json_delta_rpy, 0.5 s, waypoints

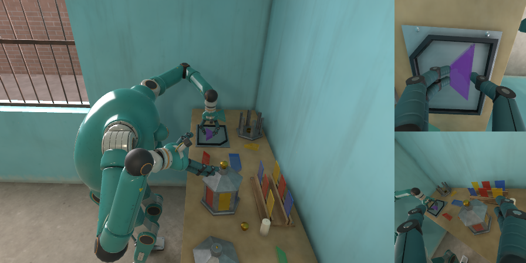R 344 -322 1157, 67 66 -34, 52 -75 -41, 126, tips 0 -75 146, 12 74 147, -12 74 147. L 400 263 869, 0 0 -100, -100 0 0, 33, tips 0 25 145, 12 -25 146, -12 -25 146. Base. Camera 332 -951 1627, 0 85 -53, 100 1 2

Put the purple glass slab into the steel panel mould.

{"right": {"position": {"x": 0.3, "y": -0.4, "z": -0.9}}, "left": {"position": {"x": 0.0, "y": 2.0, "z": -10.0}, "rotation": {"roll": 0.0, "pitch": 0.0, "yaw": 0.5}, "grip": 0.15, "thumb": {"thumb_x": 0.0, "thumb_y": -18.6, "thumb_z": -6.1}, "index": {"index_x": 0.0, "index_y": 15.0, "index_z": -4.2}, "middle": {"middle_x": 0.0, "middle_y": 15.0, "middle_z": -4.2}}, "base": {"forward": 0.0, "left": 0.3, "turn_left": 0.0}}
